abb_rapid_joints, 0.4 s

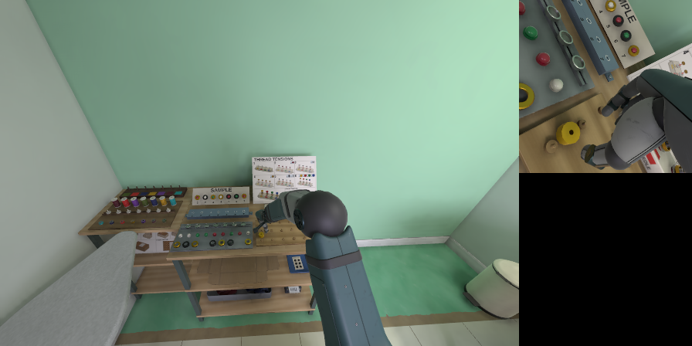R joints -19 39 100 3 -14, 643 211 63, 8 -12 -99, 86 50 0, 29, tips 15 16 124, 15 78 125, 6 43 74. Torso joints 610. Camera 30 180 764, 85 7 -52, 8 -100 0
MoveAbsJ [-19.3,39.1,99.7,3.2,-13.7], vmax, fine, tool0;
g_MoveTo 29.3;
Set_thumb [14.9,16.2,124.0];
Set_index [15.2,77.7,125.0];
Set_middle [6.3,43.3,74.3];
Set_torso [609.7];

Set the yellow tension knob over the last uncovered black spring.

MoveAbsJ [-21.4,38.0,104.2,-2.2,-25.0], vmax, fine, tool0;
g_MoveTo 29.5;
Set_thumb [15.1,16.3,124.0];
Set_index [14.8,77.1,124.8];
Set_middle [6.3,43.0,73.8];
